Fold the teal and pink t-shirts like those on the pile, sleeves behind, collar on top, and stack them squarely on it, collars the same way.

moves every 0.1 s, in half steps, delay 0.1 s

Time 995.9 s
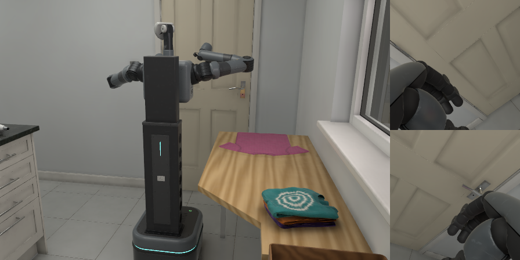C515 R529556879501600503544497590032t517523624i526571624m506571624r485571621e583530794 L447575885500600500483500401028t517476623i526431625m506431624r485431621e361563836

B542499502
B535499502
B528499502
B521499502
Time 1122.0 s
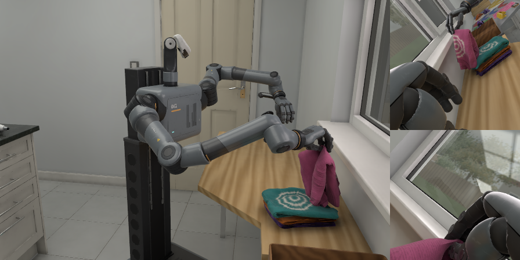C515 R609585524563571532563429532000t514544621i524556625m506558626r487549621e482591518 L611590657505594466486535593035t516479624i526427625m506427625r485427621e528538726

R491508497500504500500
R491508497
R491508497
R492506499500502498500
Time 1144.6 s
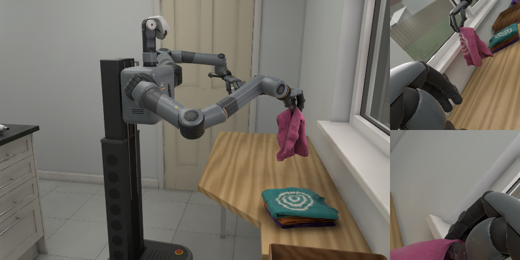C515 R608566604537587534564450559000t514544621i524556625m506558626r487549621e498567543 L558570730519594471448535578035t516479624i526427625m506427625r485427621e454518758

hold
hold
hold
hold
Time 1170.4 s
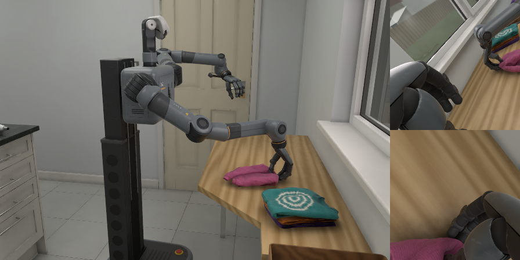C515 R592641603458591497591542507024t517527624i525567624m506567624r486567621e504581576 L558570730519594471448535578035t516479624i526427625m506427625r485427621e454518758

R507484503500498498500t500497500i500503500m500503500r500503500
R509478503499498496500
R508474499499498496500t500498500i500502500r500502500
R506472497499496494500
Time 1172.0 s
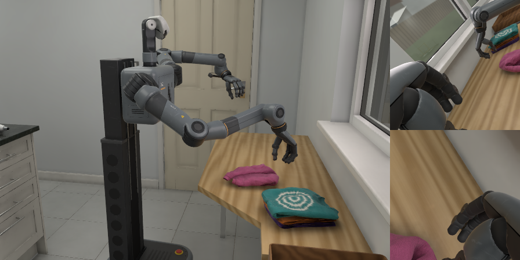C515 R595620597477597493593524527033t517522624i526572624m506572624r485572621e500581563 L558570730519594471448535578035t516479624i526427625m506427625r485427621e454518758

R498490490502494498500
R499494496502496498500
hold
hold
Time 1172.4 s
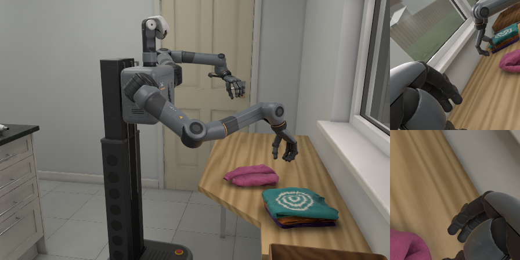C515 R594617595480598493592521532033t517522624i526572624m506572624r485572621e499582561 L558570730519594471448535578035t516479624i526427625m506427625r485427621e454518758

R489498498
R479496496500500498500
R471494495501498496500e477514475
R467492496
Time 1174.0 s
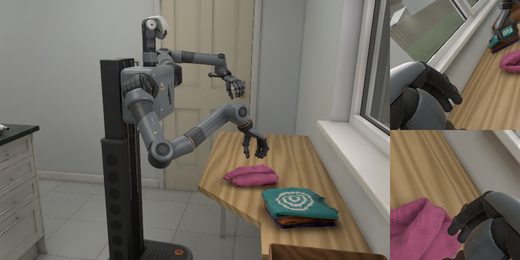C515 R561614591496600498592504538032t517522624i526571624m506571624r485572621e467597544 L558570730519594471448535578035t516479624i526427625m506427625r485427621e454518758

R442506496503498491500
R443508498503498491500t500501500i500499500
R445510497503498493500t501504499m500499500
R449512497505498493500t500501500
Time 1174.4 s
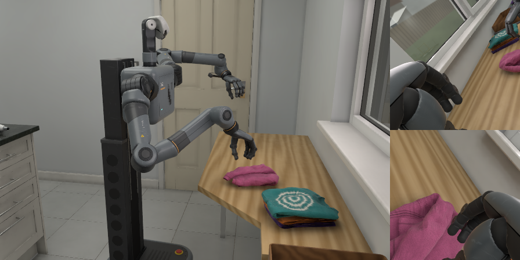C515 R549615590503600501592496539032t517522624i526571624m506571624r485571621e451600541 L558570730519594471448535578035t516479624i526427625m506427625r485427621e454518758

R451512498505498493500
R453512498503500493500i500501500m500501500
R457514499503500493500i500500501m500500501
R461514499503498493500
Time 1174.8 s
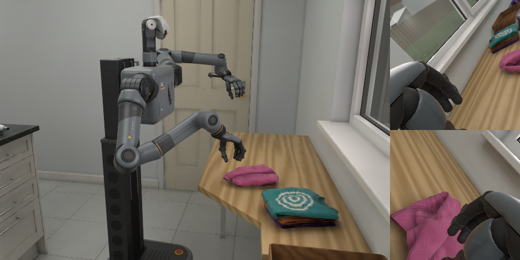C515 R538617589509600504591490540031t517523624i526570624m506570624r485571621e436600541 L558570730519594471448535578035t516479624i526427625m506427625r485427621e454518758

R465512498503498493500i500499500m500499500
R470512501e449500513
R474510502501500496500e453528559
R480508499501500496500e456548599
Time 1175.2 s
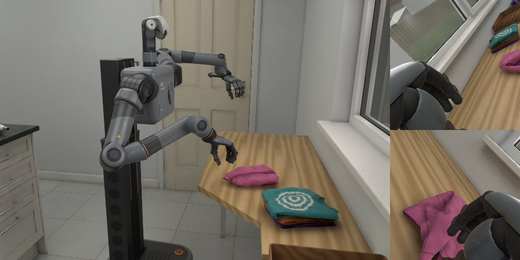C515 R530620589513599506590485541030t517523624i526570625m506570625r485571621e423599542 L558570730519594471448535578035t516479624i526427625m506427625r485427621e454518758

R487506498e475532575
Re493510528
R500502498
hold
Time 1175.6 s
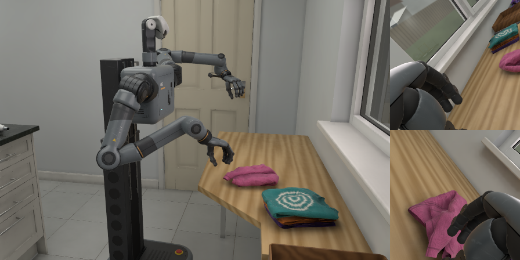C515 R528621589516599507590483541030t517523624i526570624m506570625r485571621e417606556 L558570730519594471448535578035t516479624i526427625m506427625r485427621e454518758

hold
hold
R502498502500496498500
R506498499502490498500
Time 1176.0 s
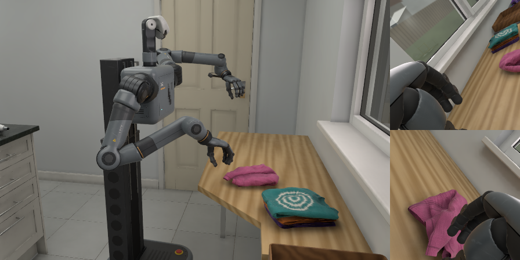C515 R528621589515599507590483541030t517523624i526570624m506570625r485571621e417606556 L558570730519594471448535578035t516479624i526427625m506427625r485427621e454518758

R508500497502488498500
R510502496502486498500t500501500r500499500
R510500498503484495500
R510498498503484495500
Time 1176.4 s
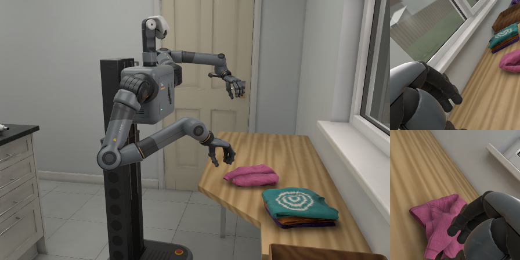C515 R529621589516598509586481548030t517523624i526570624m506570625r485571621e419605553 L558570730519594471448535578035t516479624i526427625m506427625r485427621e454518758

R512500498503482495500
R513500496503480495500t500501500
R514500498503478495500
R514502498503476495500
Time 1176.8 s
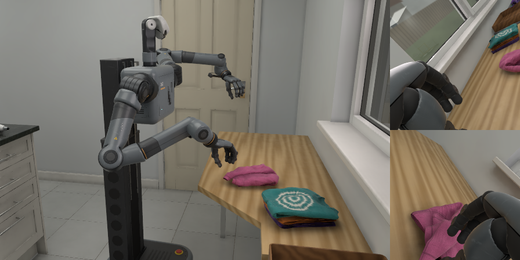C515 R532621588518597514577477559029t517524624i526570624m506570625r485570621e422603548 L558570730519594471448535578035t516479624i526427625m506427625r485427621e454518758

R514500498505476495500
R516500497505476495500
R516500497507474495500
R516500497507472495500e534498486
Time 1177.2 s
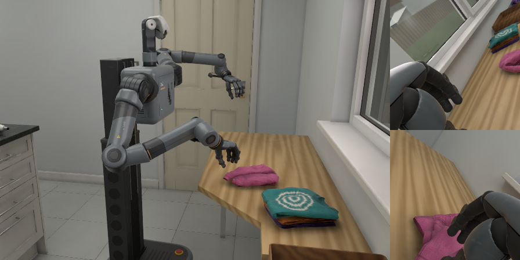C515 R535621588519596521564472571029t517525624i526570624m506570625r485570621e428601542 L558570730519594471448535578035t516479624i526427625m506427625r485427621e454518758

R516500499507472495500i500499500m500499500
R516500501507472495500
R516502499508472497500
R516504499508472497500
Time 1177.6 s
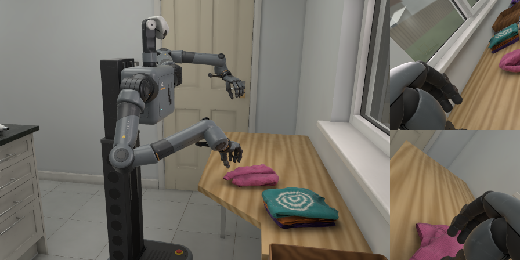C515 R539621588517594530547465581028t517525624i526569624m506569625r485570621e436600540 L558570730519594471448535578035t516479624i526427625m506427625r485427621e454518758

R516504499508474497500
R514504500508474497500
R514506502508474497500
R515508504508474499500
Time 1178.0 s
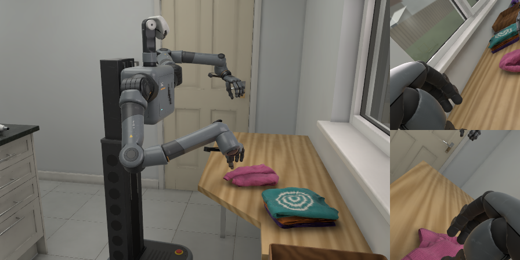C515 R542622589513591539528459587028t517525624i526569624m506569624r485570621e445599539 L558570730519594471448535578035t516479624i526427625m506427625r485427621e454518758

R513508504506476499500
R513508502506476499500
R513510502506478499500
R513510504506480499500
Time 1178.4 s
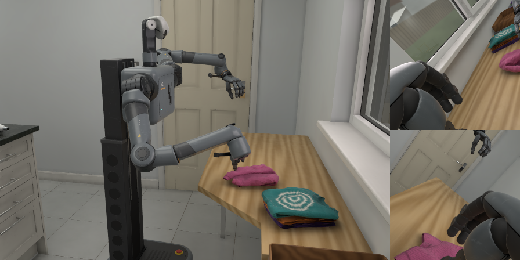C515 R545624590506589546511454588028t517525624i526569624m506569624r485570621e455598540 L558570730519594471448535578035t516479624i526427625m506427625r485427621e454518758

R511508504506482501500
R509508505506482501500
R509508503504484499500
R509506503504486499500
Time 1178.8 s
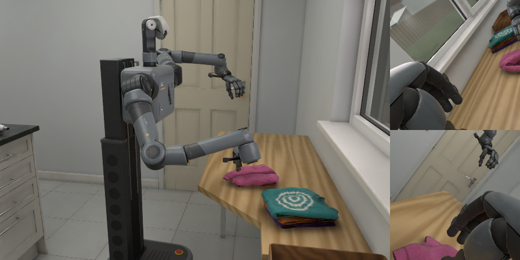C515 R547626591499586550498450586028t517525624i526569624m506569624r485570621e464597542 L558570730519594471448535578035t516479624i526427625m506427625r485427621e454518758

R507506503504488501500
R505504503502490502500
R502502502502494500500
R500500500
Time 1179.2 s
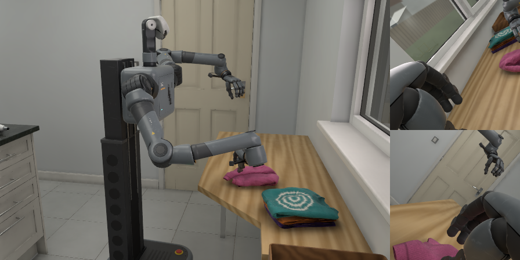C515 R548627591493585553490447584028t517525624i526569624m506569624r485570621e470596544 L558570730519594471448535578035t516479624i526427625m506427625r485427621e454518758

hold
hold
hold
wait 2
R502502498
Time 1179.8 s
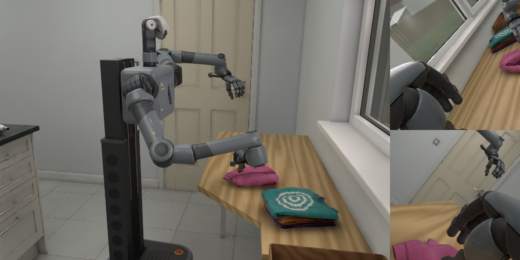C515 R548627591493585553489447584028t517525624i526569624m506569624r485570621e470596544 L558570730519594471448535578035t516479624i526427625m506427625r485427621e454518758

hold
R500500500
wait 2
R500502500
R500506500
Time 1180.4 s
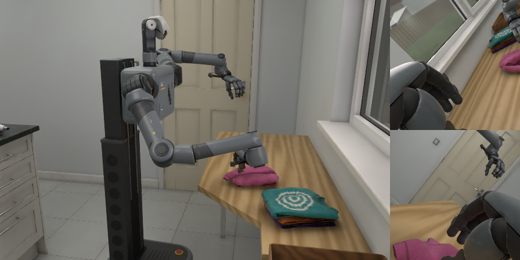C515 R548627591493585553489447584028t517525624i526569624m506569624r485570621e471596544 L558570730519594471448535578035t516479624i526427625m506427625r485427621e454518758

R500508500
R500510500498500500500
R500510502
R500510502
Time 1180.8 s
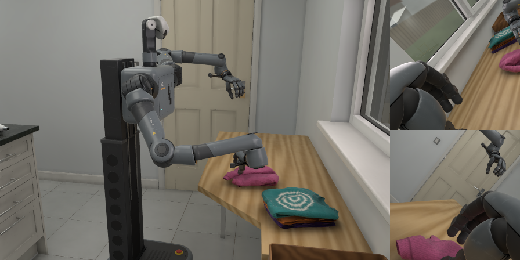C515 R548629591493585552489447584028t517525624i526569624m506569624r485570621e471596545 L558570730519594471448535578035t516479624i526427625m506427625r485427621e454518758

R500512500
R500512500
R500510500
R498510500
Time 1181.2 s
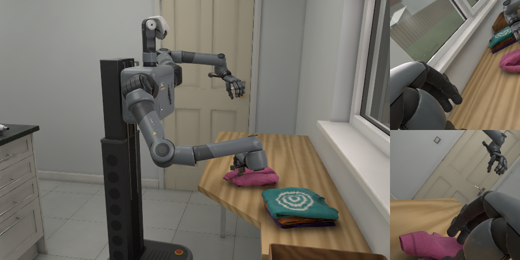C515 R548632591493585552489447584028t517525624i526569624m506569624r485570621e471596545 L558570730519594471448535578035t516479624i526427625m506427625r485427621e454518758

R498512500
R500512500
R502508500
R500504500
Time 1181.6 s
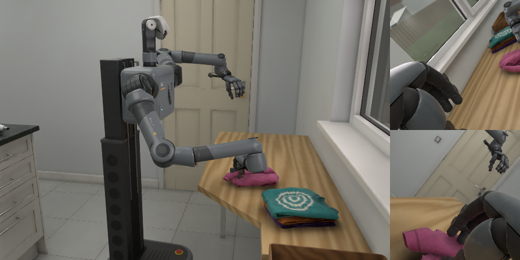C515 R548634591493585552489447584028t517525624i526569624m506569624r485570621e471597546 L558570730519594471448535578035t516479624i526427625m506427625r485427621e454518758

hold
hold
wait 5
R500500502t500501500m500499500r500498500
Rt500506499i500498500r501494500
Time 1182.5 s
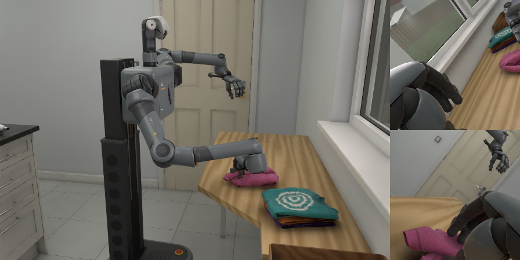C515 R548634592493585552489447584028t517525624i526569624m506569624r485570621e471597546 L558570730519594471448535578035t516479624i526427625m506427625r485427621e454518758

R500502502t502520494i499490497m500494498
R500502502t504533487i499482494m500490496r500495500
R501502504t504535484i498480493m500488496r500497500
Rt503523488i499486495r500497500
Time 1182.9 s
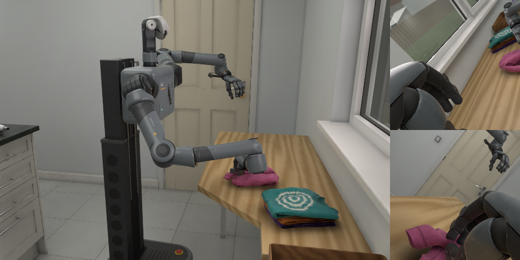C515 R548635592493585552489447584000t518544618i525559622m506562622r486564621e471597546 L558570730519594471448535578035t516479624i526427625m506427625r485427621e454518758

R498502502i499485495m500492498r500497500
R498502502t503521489i499483494m500491498r500497500
R498502502t503522488i498482493m500491497r500497500
R500502502t504523488i498481493m500490497r500497500
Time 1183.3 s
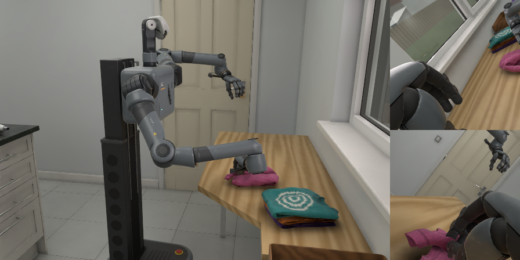C515 R548635593493585552489447584000t518545618i525560623m506561623r486560621e471597547 L558570730519594471448535578035t516479624i526427625m506427625r485427621e454518758

R500502502t504524487i498480492m500489496r500497500
R500502502r500497500
R498500502t504525486i498479491m500489495r500497500
Rm500489495
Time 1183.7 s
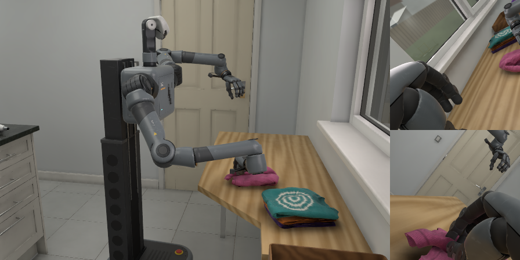C515 R548636593493585552489447584000t518545619i525560624m506560624r487557621e471597547 L558570730519594471448535578035t516479624i526427625m506427625r485427621e454518758

R500500500t504526486
hold
Ri498478491m500488495
Rt504526485r500499499
Rr500498499
Rt504527484i498477490m500487494
hold
Rr500499500
hold
R500494500498500500500t504528484
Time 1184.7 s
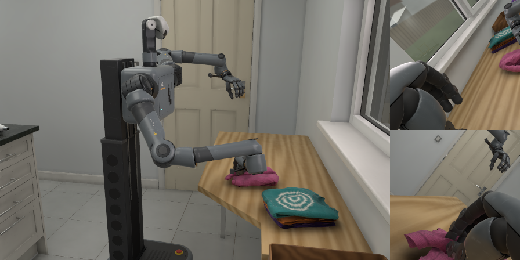C515 R548636593493585552489447584000t518545620i525560624m506559624r487554621e471597547 L558570730519594471448535578035t516479624i526427625m506427625r485427621e454518758

R498488502496500499500r500499500
R499482506491500497500
R499478508490500500500
R499474508488500500500
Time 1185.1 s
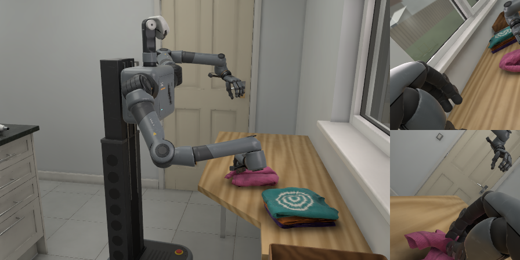C515 R548633594494587549488450586000t518545620i525560625m506559624r487554621e470597546 L558570730519594471448535578035t516479624i526427625m506427625r485427621e454518758

R498474511486500498500
R498478514483500497500
R499482516481500497500
R499484518481500497500
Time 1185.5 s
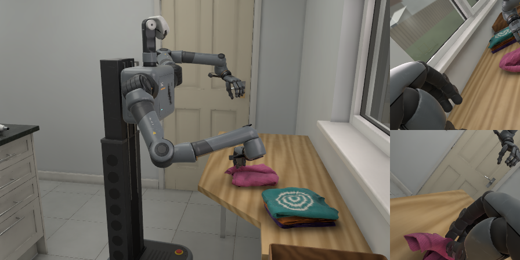C515 R548628596495592539488460591000t518545620i525560625m506559624r487554621e470596544 L558570730519594471448535578035t516479624i526427625m506427625r485427621e454518758

R498484521481500497500
R498488523481500497500
R498490525482502499500i498477490
R498494525484502499500
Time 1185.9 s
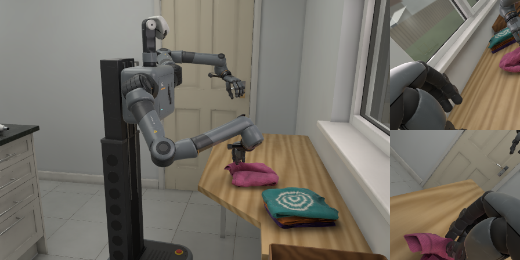C515 R548625600497597525487474596000t518545620i525560624m506559624r487553621e471595543 L558570730519594471448535578035t516479624i526427625m506427625r485427621e454518758

R500494522485500496500
R499496518487500498500
R498498514490500500500
R500500510494500499500m500487494
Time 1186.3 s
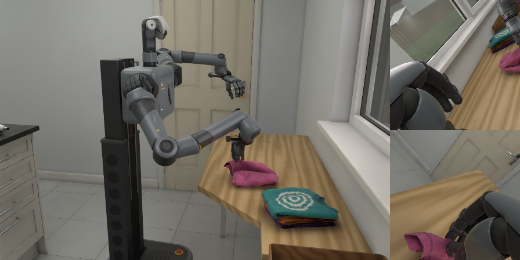C515 R547624604499599514488486598000t518545620i525559625m506559624r487553621e473594543 L558570730519594471448535578035t516479624i526427625m506427625r485427621e454518758

hold
hold
Rr500499500
hold
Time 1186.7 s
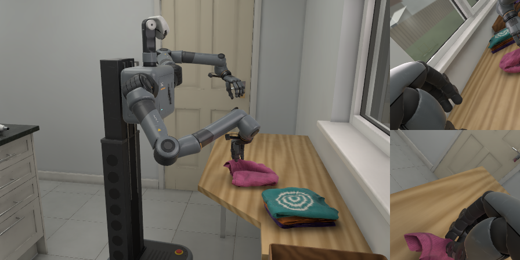C515 R547624606499599511487489599000t518545620i525559625m506559625r487553621e474593544 L558570730519594471448535578035t516479624i526427625m506427625r485427621e454518758

hold
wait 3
R499500504496500501500
R500502510492500499500
R500504514487500498500
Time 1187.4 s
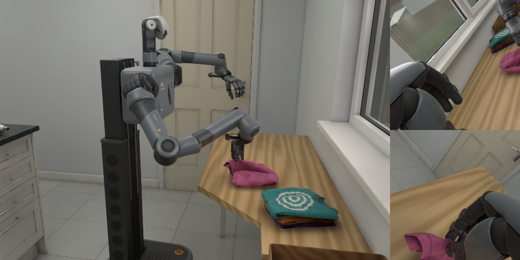C515 R547624606499599510487490599000t518545620i525559625m506559625r487553621e474593544 L558570730519594471448535578035t516479624i526427625m506427625r485427621e454518758

R499506516487500498500
R499508518486500498500
R499510520484500499500
R500510522484500499500
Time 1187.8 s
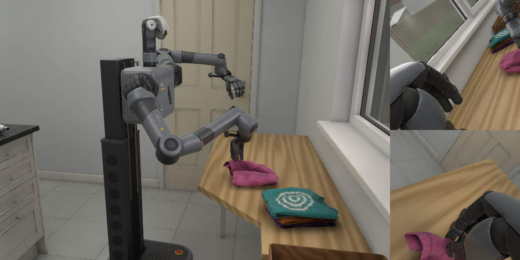C515 R547626609500600500487500599000t518545620i525559625m506559625r487553621e477593545 L558570730519594471448535578035t516479624i526427625m506427625r485427621e454518758

R500512524481500497500
R500514526481500497500
R499516527481500497500
R499516527481500497500
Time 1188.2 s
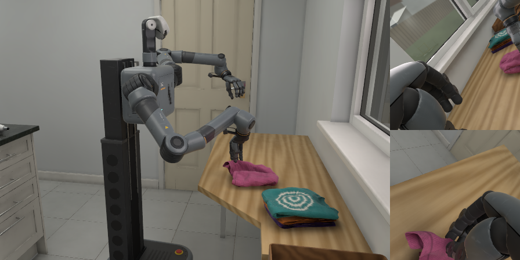C515 R547629614501599486487514598000t518545620i525559625m506559625r487553621e481592548 L558570730519594471448535578035t516479624i526427625m506427625r485427621e454518758

R499518527481500497500
R500520526484500499500
R499520527484500499500
R498518525485500496500
